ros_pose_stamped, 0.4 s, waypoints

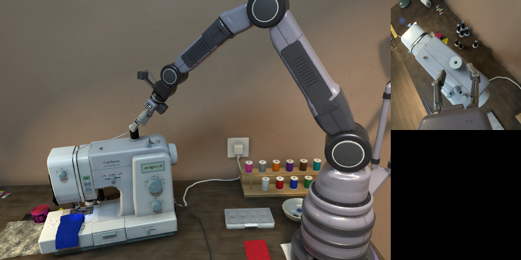R 514 216 336, 58 25 -77, 38 -92 -1, 46. Camera -229 705 652, 67 -65 -36, -70 -71 -4
pose: {position: {x: 0.5138, y: 0.2161, z: 0.3362}, orientation: {x: -0.924, y: -0.181, z: -0.330, w: 0.069}}
gripper: {position: 0.0462}

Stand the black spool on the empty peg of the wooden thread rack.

pose: {position: {x: 0.5392, y: 0.2231, z: 0.3075}, orientation: {x: -0.923, y: -0.179, z: -0.333, w: 0.069}}
